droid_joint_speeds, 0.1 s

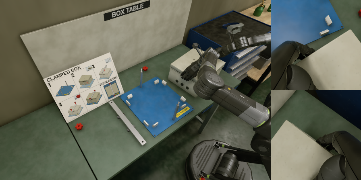R joints 104 74 -107 124 -123 60 -25, 493 -288 157, 55 61 -58, 32 -79 -53, 96, tips 15 -10 124, 21 108 123, 4 106 125, -12 105 122, -28 103 103. L joints 106 10 -104 89 79 -74 167, 533 -65 159, 28 -61 -74, -32 -79 52, 96, tips 15 12 123, 21 -106 124, 4 -107 125, -12 -106 122, -28 -104 102. Torso joints 302. Base. Camera 267 847 943, 41 -52 -75, -78 -63 1

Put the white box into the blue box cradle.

[0.00, 0.00, 0.00, 0.00, 0.00, 0.00, 0.00, 0.10, 0.000, 0.000, 0.000, 0.000, 0.000, 0.000, 0.000, 0.000, 0.000, 0.000, 0.000, 0.000, 0.000, 0.000, 0.000, 0.00, 0.00, 0.00, 0.00, 0.00, 0.00, 0.00, 0.07, 0.000, 0.000, 0.000, 0.000, -0.010, -0.004, 0.000, 0.000, 0.000, 0.000, 0.000, 0.000, 0.000, 0.000, 0.000, 0.000, 0.000, 0.000, 0.00]
